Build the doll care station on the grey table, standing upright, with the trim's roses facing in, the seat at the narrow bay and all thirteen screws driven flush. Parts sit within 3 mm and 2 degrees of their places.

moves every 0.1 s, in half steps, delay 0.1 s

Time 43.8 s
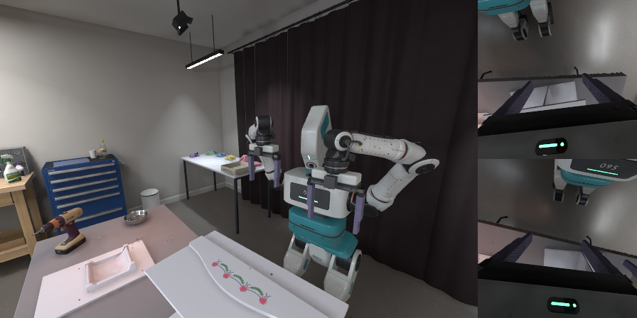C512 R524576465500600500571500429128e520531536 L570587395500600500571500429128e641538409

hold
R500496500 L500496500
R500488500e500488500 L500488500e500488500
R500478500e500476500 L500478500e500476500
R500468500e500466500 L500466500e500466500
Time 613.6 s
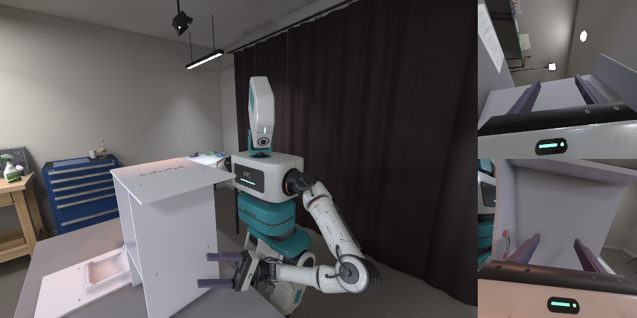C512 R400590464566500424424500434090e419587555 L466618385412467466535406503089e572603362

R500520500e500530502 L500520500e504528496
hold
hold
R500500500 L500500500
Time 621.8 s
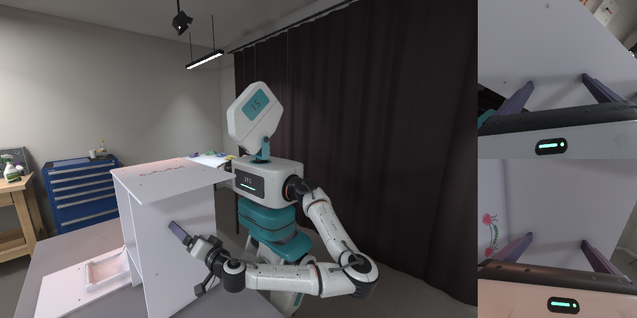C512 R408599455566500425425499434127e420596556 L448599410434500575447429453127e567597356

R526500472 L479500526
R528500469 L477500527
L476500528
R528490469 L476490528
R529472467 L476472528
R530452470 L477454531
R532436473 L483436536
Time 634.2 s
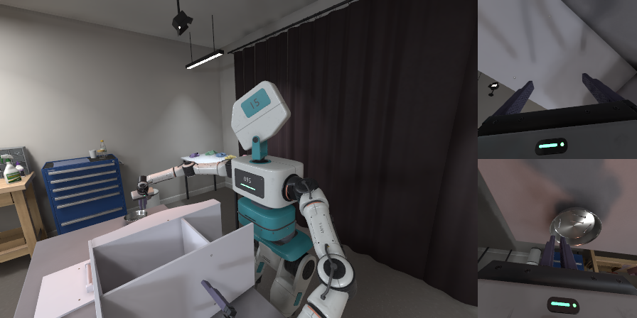C512 R324654574468585541421500439013e418581557 L458635371437502578445570454127e556600357

hold
hold
B503500503
B512500510
B519500516
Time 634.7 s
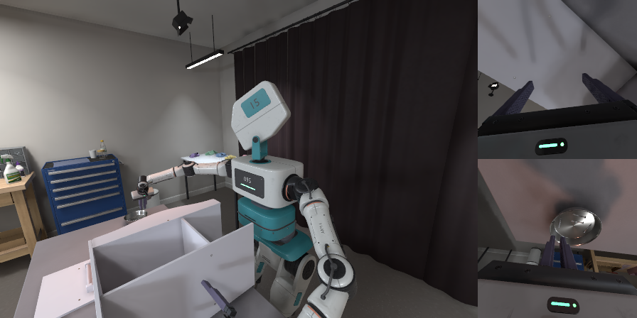C512 R323654573468585541421500438013e418581557 L459634370437502577445570454127e556600357

B517500514
R500500500
hold
hold
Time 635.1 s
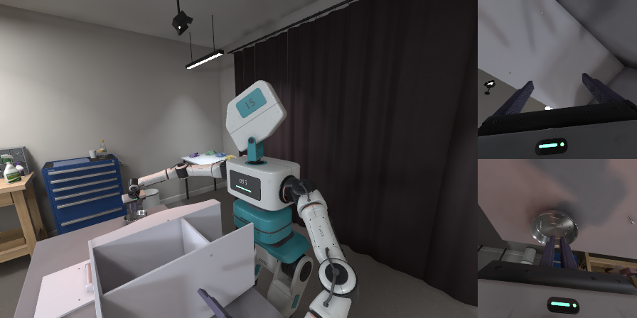C512 R315654561467585540423500436013e410581548 L457635363434502575447570452127e556600354

hold
hold
hold
R526490528500502500500
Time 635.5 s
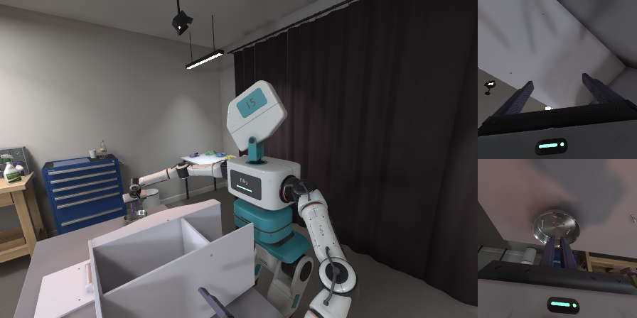C512 R316654563467585540423500436013e411581549 L458635364434502575447570452127e556600354

R548484553500504500500
R540496559500508500500
R518514545500508500500
R504514523
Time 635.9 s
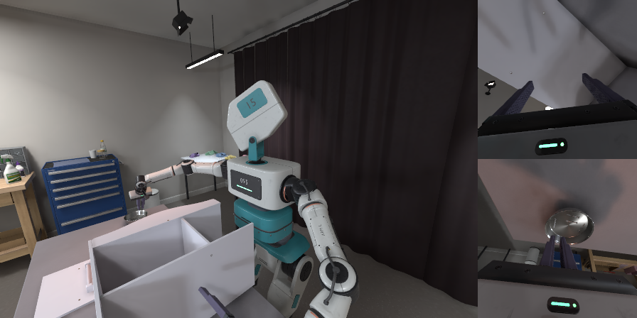C512 R322652571467585541421500438013e416578560 L458634364434502575447570452127e556600354

R501504508
hold
hold
hold
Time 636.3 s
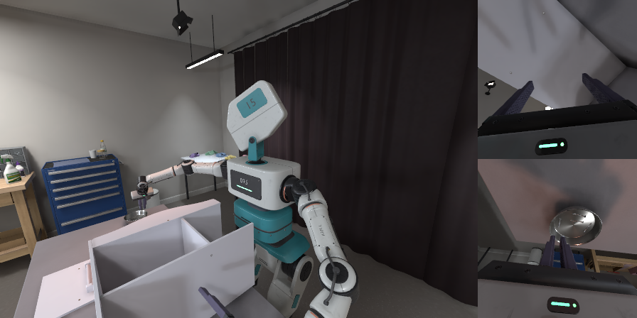C512 R323654574468585542420500440013e416579561 L458635364434502575447570452127e556600354

hold
R500500500
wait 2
R494520505
R486538508500502500500
R488542508
R494536505
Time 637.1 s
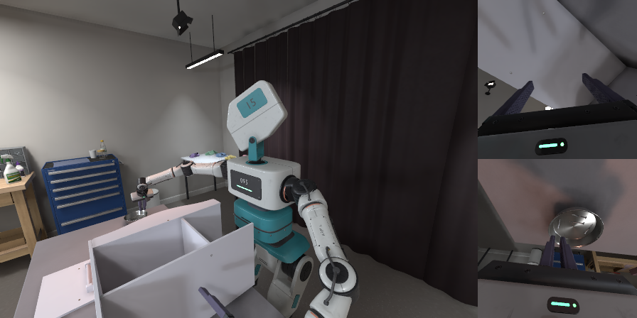C512 R321659575469585542420500440013e414582556 L458635364434502575447570452127e556600354

R499532503
R500530500
R499528498
R499524498
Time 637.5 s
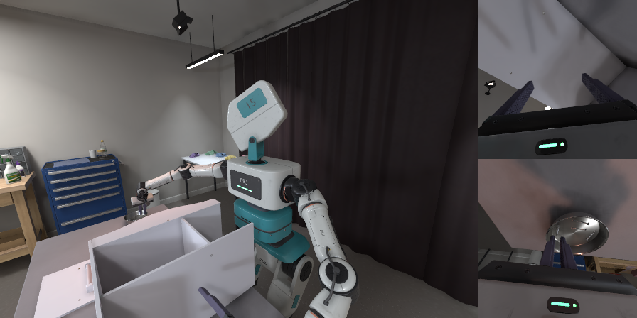C512 R321666576469585542420500440013e413585553 L458635364434502575447570452127e556600354

R500518500
R498512496
R495506494
R495504489
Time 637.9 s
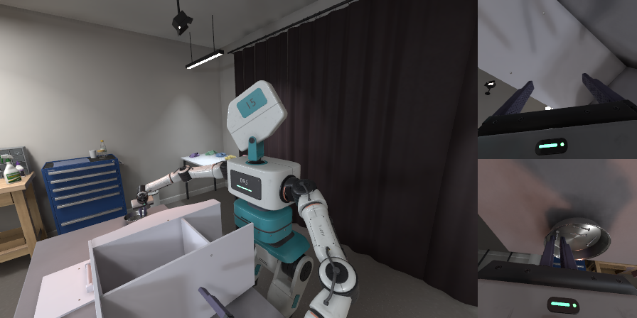C512 R321669576469585542420500440013e412587552 L458635364434502575447570452127e556600354

R500506485
R504506480
R506506484497500499487
hold
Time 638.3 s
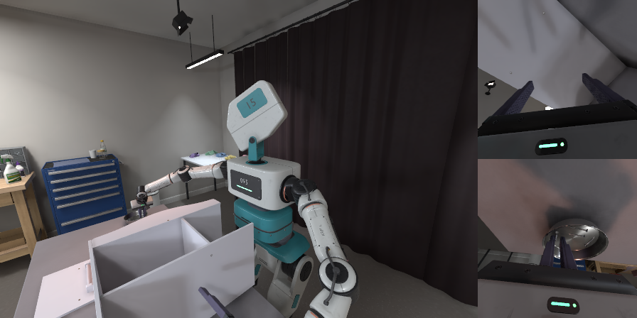C512 R321669573468585543419500441013e412587551 L458635364434502575447570452127e556600354

hold
hold
hold
hold
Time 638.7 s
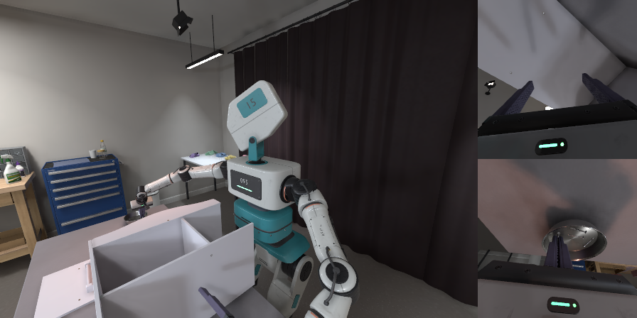C512 R321669573469585542419500441002e412587551 L458635364434502575447570452127e556600354

R499478498
R499450494497500499500
R498430472489500501500
R494428439481498502500
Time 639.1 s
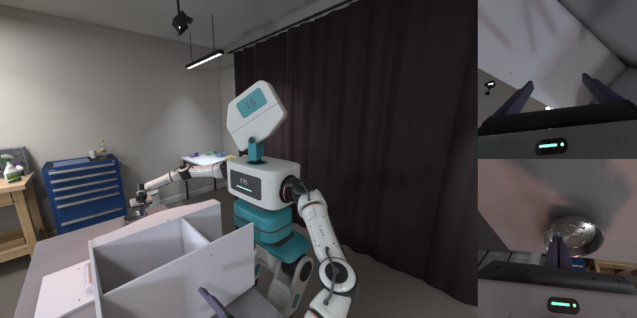C512 R321664572469585541420500441002e413584554 L458635364434502575447570452127e556601354

R492432405470496503500
R491438379462494504500
R496438370460494505500
R501434372460494503500
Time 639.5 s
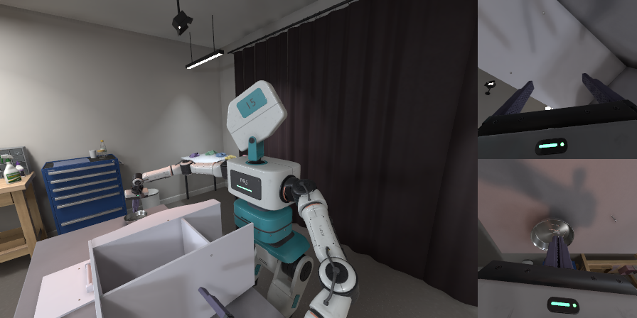C512 R319647549465592518422482440002e414577558 L458635364434502575447570452127e556600354

R508430373460492503500
R515426374461490502500
R523424377463490501500
R529422381464490499500
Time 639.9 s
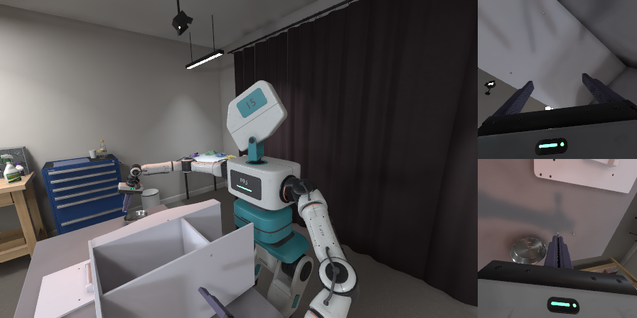C512 R321634525463593492426466443002e415575559 L458635364434502575447570452127e556600354

R537422384466488498500e503484503
R545422387466488498500e504484505
R553422390467488495500
R561424393468488493500
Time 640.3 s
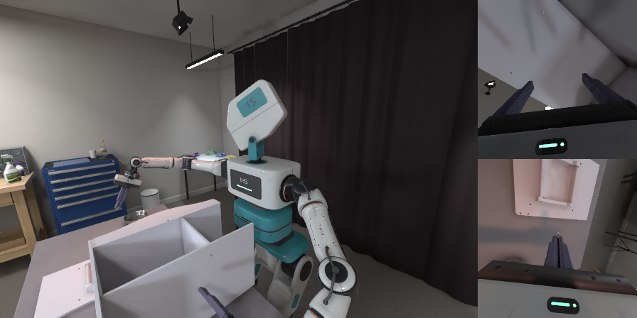C512 R329616499465587466430452448002e416572560 L458635364434502575447570452127e556600354

R571428395469488490500
R577430399470488487500
R585434402471488485500
R593440405474490481500
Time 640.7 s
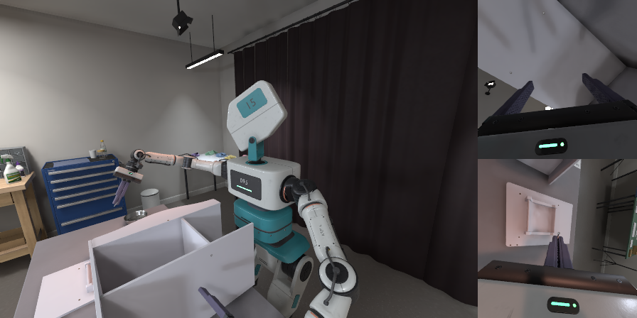C512 R347598473477578442430445455002e415571559 L458635364434502575447570452127e556600354

R601446412477490478500e498492495
R607452416478490475500e498492495
R613462420480492470500e497494493
R619472424483494464500
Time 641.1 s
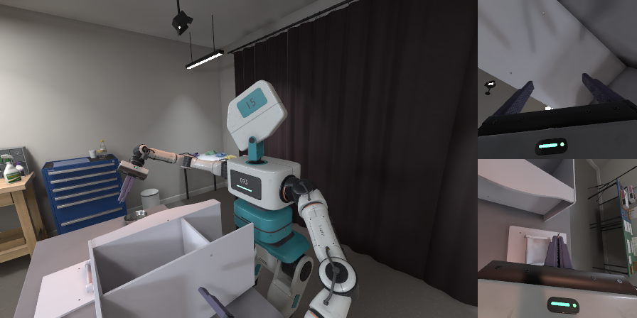C512 R369587454494569428424450459002e415569558 L458635364434502575447570452127e556601354

R623480428488496459500
R626488434493498455500
R621500443495500452500
R610508452500502452500
